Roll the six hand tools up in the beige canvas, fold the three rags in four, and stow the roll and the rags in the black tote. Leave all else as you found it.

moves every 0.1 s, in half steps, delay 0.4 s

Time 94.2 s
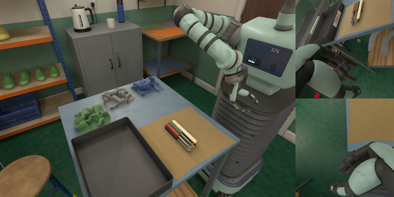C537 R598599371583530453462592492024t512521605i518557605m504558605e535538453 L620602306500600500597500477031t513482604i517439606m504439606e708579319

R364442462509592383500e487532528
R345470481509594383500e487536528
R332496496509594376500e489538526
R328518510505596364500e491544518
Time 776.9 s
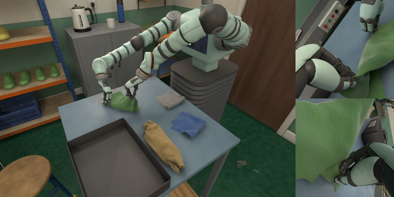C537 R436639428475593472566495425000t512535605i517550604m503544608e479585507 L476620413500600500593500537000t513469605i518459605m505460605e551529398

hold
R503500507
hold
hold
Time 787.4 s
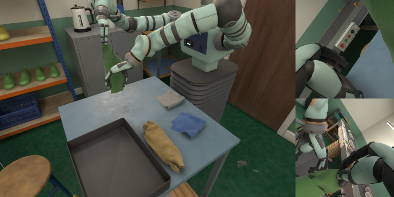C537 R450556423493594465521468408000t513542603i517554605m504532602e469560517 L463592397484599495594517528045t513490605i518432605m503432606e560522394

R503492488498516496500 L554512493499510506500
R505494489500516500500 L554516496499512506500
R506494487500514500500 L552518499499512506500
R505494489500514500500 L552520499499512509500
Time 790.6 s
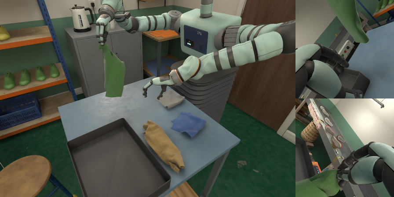C537 R452553412492593463479462410000t513542603i517554605m504532602e472559511 L501602390466594499594534503045t513490605i518432605m503432606e602536374

hold
hold
hold
hold
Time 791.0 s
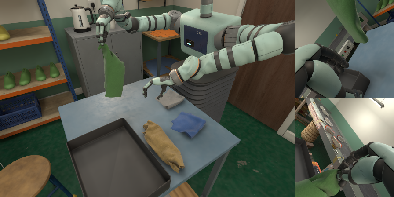C537 R452553412492593463479462410000t513542603i517554605m504532602e472559511 L501602390466594499594534503045t513490605i518432605m503432606e602536374

hold
hold
hold
hold
hold
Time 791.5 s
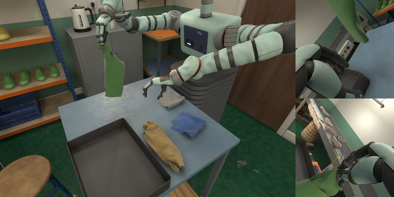C537 R452553412492593463479462410000t513542603i517554605m504532602e472559511 L501602390466594499594534503045t513490605i518432605m503432606e602536374

R518468539500492500500
R529454560500482500500
R493516500500478500500t501511495i500493498
R454580434500478500500t501515493i500490497m500499500
R487516490500480500500t502518491i500488496m500498499
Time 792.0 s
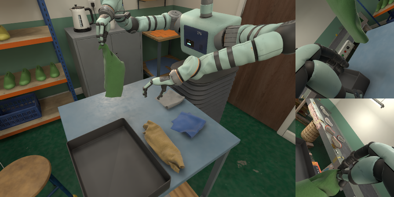C537 R452553412492593463479462410000t513542603i517554605m504532602e472559511 L501602390466594499594534503045t513490605i518432605m503432606e602536374

R544416581500484500500t502521489i499486495m500497498 L499500497
R522458544t503523487i499484494m500496497
R466568441t503524486
R473556445
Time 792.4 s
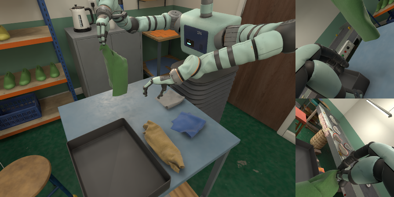C537 R450557412497593462493462408000t514542603i518554605m504533602e473560509 L501602391466594499594534503045t513490605i518432605m503432606e602536374

R526452542 L497502493500500500500
R539422578t502522487
R488518500m500498499
R458578443t503523486m500498498
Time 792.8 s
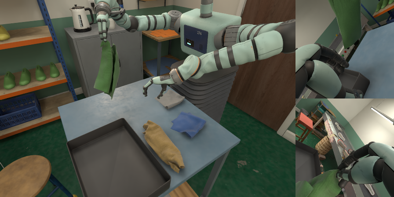C537 R451555414500592462500462408000t514543603i518554605m504531601e473559510 L501601391466594499594534503045t513490605i518432605m503432606e602536374

R487534483
R518476535e487508529
R518470539e491504523
hold
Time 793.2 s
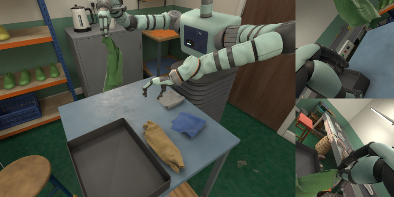C537 R452551418500593462500462407000t514543603i518554605m504531601e471558514 L501601391466594499594534503045t513490605i518432605m503432606e602536374

R504496505t502518490i499487495m500499500
Rt500511495i499492498m500502502
Rt500508496i499494498m500503502
R501498503m500502501
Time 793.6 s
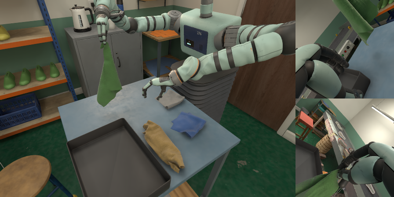C537 R452553419500593462499462407000t514544603i518554605m504531601e470560515 L501602390466594499594534503045t513490605i518432605m503432606e602536374

Ri499493498
hold
hold
hold
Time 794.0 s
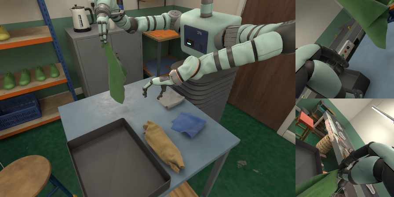C537 R452553419500593463499463407000t514543603i518554605m504533602e471560515 L501602390466594499594534503045t513490605i518432605m503432606e602536374

hold
hold
R502496504
hold
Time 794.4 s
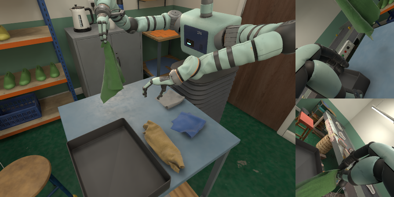C537 R452553419500593462499462407000t513543603i518554604m504533602e470560515 L501602390466594499594534503045t513490605i518432605m503432606e602536374

hold
hold
hold
hold
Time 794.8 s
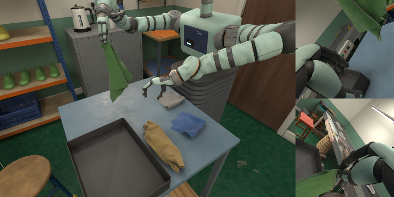C537 R452553419500593463499463407000t513543603i518554604m504533602e470560515 L501602390466594499594534503045t513490605i518432605m503432606e602536374

hold
hold
hold
hold
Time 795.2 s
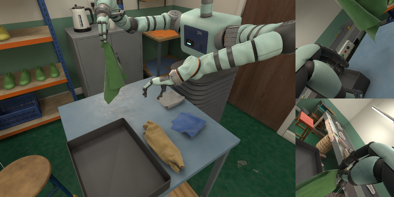C537 R452553419500593463499463407000t513543603i518554604m504533602e470560515 L501602390466594499594534503045t513490605i518432605m503432606e602536374

hold
hold
hold
hold
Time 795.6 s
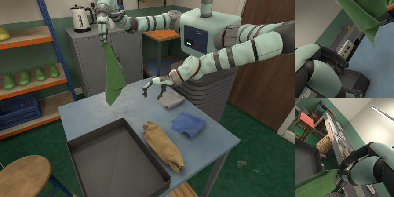C537 R452553419500593463499463407000t513543603i518554604m504533602e470560515 L501602390466594499594534503045t513490605i518432605m503432606e602536374

hold
hold
hold
hold
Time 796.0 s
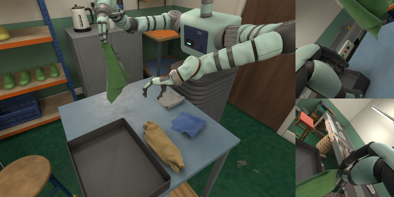C537 R452553419500593463499463407000t513543603i518554604m504533602e470560515 L501602390466594499594534503045t513490605i518432605m503432606e602536374

hold
hold
hold
hold
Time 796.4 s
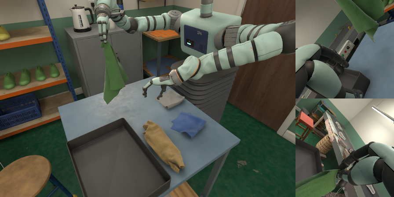C537 R452553419500593463499463407000t513543603i518554604m504533602e470560515 L501602390466594499594534503045t513490605i518432605m503432606e602536374

hold
hold
hold
hold
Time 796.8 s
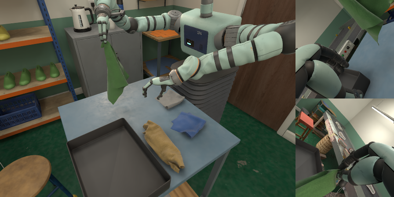C537 R452553419500593463499463407000t513543603i518554604m504533602e470560515 L501602390466594499594534503045t513490605i518432605m503432606e602536374

hold
hold
hold
hold
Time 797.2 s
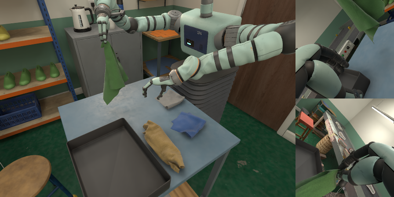C537 R452553419500593463499463407000t513543603i518554604m504533602e470560515 L501602390466594499594534503045t513490605i518432605m503432606e602536374

hold
hold
hold
hold
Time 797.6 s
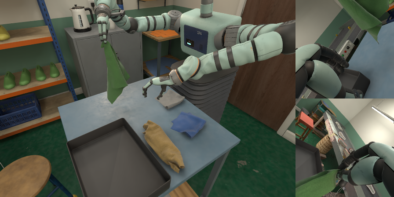C537 R452553419500593463499463407000t513543603i518554604m504533602e470560515 L501602390466594499594534503045t513490605i518432605m503432606e602536374

hold
hold
hold
hold
